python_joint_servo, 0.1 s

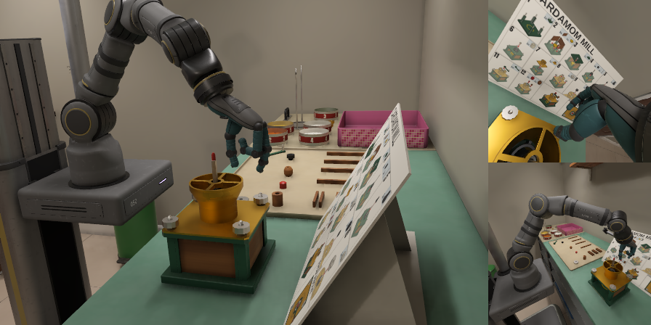R joints -7 29 -50 88 44 45 -39, 524 -242 1003, -4 1 -100, 95 -32 -4, 22, tips 12 15 105, 13 63 105, 6 36 62. Torso joints 510. Base. Camera 710 -876 1203, -28 92 -29, 96 27 -6
arm.servo_j([-0.117, 0.503, -0.879, 1.532, 0.773, 0.785, -0.679])
arm.gripper.move(0.022)
arm.move_thumb(0.012, 0.015, 0.105)
arm.move_index(0.013, 0.063, 0.105)
arm.move_middle(0.006, 0.036, 0.062)
torso.move(0.510)
base.move(0.000, 0.000, 0.000)

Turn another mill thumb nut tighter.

arm.servo_j([0.076, 0.596, -0.786, 1.393, 0.891, 0.939, -0.946])
arm.move_thumb(0.013, 0.015, 0.104)
arm.move_index(0.013, 0.064, 0.105)
arm.move_middle(0.006, 0.036, 0.061)
